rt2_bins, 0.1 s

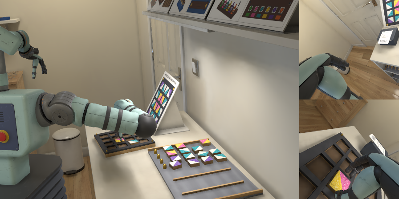R 450 -290 45, 1 0 -100, 82 57 0, 41, tips 12 12 105, 18 66 105, 3 66 105. L 402 54 379, -1 0 -100, -100 0 1, 81, tips 13 10 103, 18 -89 104, 3 -90 105. Base. Camera -1067 -868 717, 92 25 -29, 24 -97 -8

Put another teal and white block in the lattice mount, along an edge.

0 128 126 132 128 128 124 123 128 128 128 128 128 128 128 128 128 128 128 128 128 128 128 0 128 128 128 128 128 128 128 128 128 128 128 128
